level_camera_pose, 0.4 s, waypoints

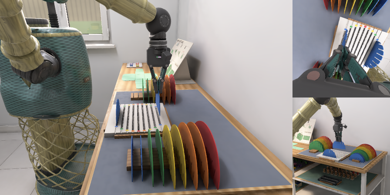R 42 217 630, 1 100 -5, -100 1 -5, 2. Camera 364, 0 38 93, 100 1 0
R511554408501600495400501495002

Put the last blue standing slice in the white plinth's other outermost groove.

R511559407501600495400501495000
